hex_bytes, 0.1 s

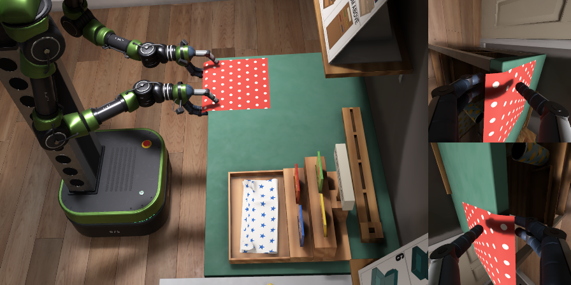R -151 1437 1205, 79 62 -1, -62 79 1, 53, tips 0 -37 146, 12 32 146, -12 34 147. L -149 1436 1397, 79 61 -1, 61 -79 -1, 55, tips 0 36 146, 12 -34 147, -12 -36 147. Base. Camera 1433, -7 81 58, 100 9 0

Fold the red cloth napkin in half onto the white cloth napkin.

7FD7FE7EE800800800A6A8008128008007EF8008007EF8008018017EC800800800A308007EE800800811800800812800800800800
